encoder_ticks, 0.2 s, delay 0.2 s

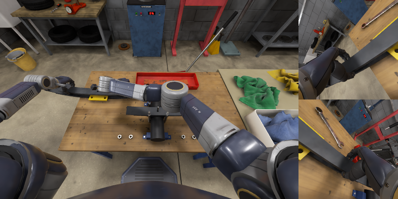R joints -30 71 -82 37 31 -77 73, 560 164 61, 2 -21 -98, 100 -3 3, 43, tips 16 17 125, 24 75 126, 6 75 126, -10 40 59, -21 40 53. L joints 70 79 -106 62 79 -31 -7, 574 530 61, 4 20 -98, -100 5 -3, 43, tips 16 -17 124, 24 -75 125, 7 -75 125, -10 -41 58, -21 -40 53. Torso joints 596. Base. Head 0 56. Camera 109 5 644, 55 0 -83, 0 -100 0
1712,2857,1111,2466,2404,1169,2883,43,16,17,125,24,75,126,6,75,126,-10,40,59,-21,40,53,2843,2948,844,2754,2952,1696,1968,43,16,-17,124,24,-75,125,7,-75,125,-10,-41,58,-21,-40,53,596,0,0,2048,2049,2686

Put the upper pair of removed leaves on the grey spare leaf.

1718,2864,1115,2481,2404,1154,2883,28,17,44,118,23,61,123,5,61,121,-11,42,57,-21,41,52,2849,2963,842,2771,2952,1692,1981,28,17,-43,118,23,-62,123,6,-61,121,-10,-42,56,-21,-41,51,597,0,0,2048,2049,2686
